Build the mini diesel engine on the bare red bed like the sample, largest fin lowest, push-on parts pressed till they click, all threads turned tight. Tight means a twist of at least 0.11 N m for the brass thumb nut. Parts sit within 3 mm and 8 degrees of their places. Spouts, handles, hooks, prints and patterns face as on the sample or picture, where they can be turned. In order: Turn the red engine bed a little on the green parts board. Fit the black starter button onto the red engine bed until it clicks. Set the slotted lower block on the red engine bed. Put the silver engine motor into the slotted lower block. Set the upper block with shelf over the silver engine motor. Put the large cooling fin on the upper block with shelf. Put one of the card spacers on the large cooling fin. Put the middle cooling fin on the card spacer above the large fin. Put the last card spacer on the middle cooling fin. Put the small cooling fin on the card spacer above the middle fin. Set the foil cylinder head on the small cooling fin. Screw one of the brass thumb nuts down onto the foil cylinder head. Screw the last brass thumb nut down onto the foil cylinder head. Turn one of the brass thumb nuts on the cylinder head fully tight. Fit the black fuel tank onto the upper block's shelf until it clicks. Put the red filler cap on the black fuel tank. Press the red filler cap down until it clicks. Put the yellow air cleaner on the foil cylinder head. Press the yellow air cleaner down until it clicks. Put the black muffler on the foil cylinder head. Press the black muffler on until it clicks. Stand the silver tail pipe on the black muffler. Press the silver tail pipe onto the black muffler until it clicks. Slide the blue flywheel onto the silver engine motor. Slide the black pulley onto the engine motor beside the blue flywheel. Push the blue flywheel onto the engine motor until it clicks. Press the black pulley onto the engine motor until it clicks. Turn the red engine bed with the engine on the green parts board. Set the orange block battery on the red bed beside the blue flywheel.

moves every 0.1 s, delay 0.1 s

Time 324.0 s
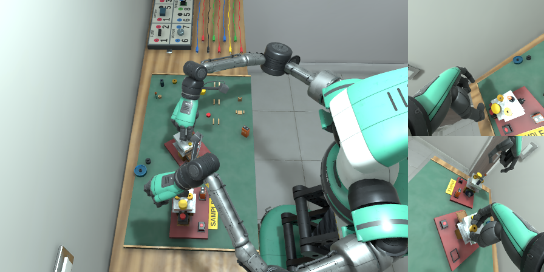C556 R484752427498600500487500401017t513530624i524562625m505562625r490543556l478542551e557727485 L470738361501600500600499498038t515490614i515417615m506457574r490459566l478461560e539723296

R500500500500442500500
R500500499501446500500e467487453
R501499499501465500500
R501499499501486500500
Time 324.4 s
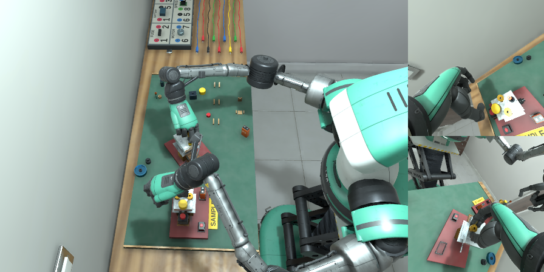C556 R484753427498600498554499416017t513530623i524562625m505562625r490543556l478542551e545724469 L470738361501600500600499498038t515490614i515417615m506457574r490459566l478461560e539723296

hold
R501499501t499502500
Rt500503500
hold
Rt503498501i500496501m501497501r500497510l501497509
